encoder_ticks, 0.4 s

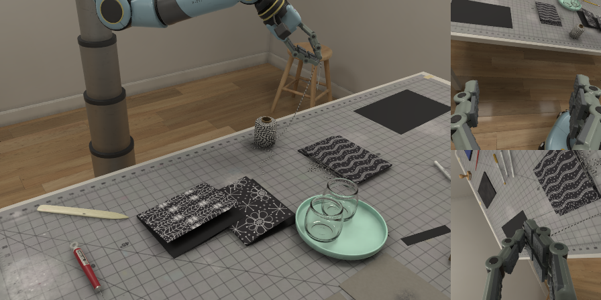R joints 31 8 78 17 -65 -102, 692 -273 264, 70 13 -70, -69 -12 -71, 0. L joints 22 34 73 86 -77 123, 564 331 263, 42 -73 -53, -77 -60 22, 104. Torso joints 622. Camera 665 -1280 635, -15 83 -54, 98 19 2
2403,2139,2939,2237,1312,883,0,2300,2431,2879,3021,1171,3448,104,622

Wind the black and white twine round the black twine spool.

2320,2033,3017,2198,1309,811,0,2300,2431,2879,3022,1171,3448,104,622
